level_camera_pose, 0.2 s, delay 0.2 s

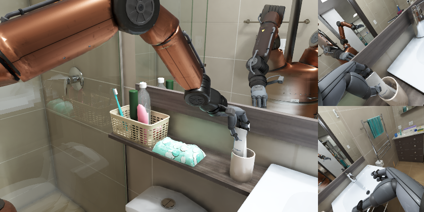R 221 110 111, 20 34 92, 93 22 -28, 81, tips 13 -10 103, 18 89 104, 3 90 105, -11 90 102. L 249 322 689, 31 95 -5, -76 22 -61, 24, tips 13 -21 104, 18 -58 105, 3 -57 105, -11 -59 102. Camera 474, 0 32 95, 100 0 0
R555528278520534592593522472081t500500500i500500500m500500500r500500500 L562581422531595495424522439024t500500500i500500500m500500500r500500500

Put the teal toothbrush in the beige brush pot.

L557577429529596496423521440024i500499500
